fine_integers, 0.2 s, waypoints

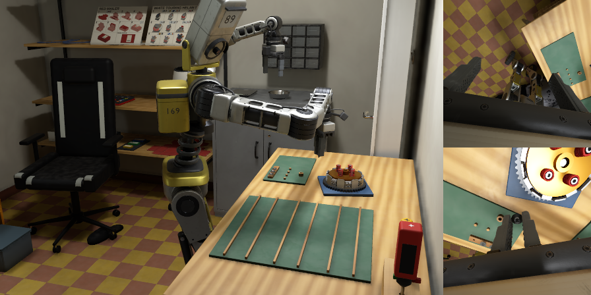R 457 -105 117, -1 1 -100, 23 -97 -1, 17. L 378 331 351, 0 0 -100, 35 -94 0, 110. Base. Camera -76 -1640 640, 11 95 -30, 99 -12 -1
45735,-10506,11662,-31077,-3684,105,1697,37839,33146,35077,-30904,-5605,10,11000,0,0,0

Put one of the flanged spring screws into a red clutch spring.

49624,-14520,11597,-31228,-2595,-3,753,37841,33138,35081,-30900,-5604,12,11000,-2,-1,-1
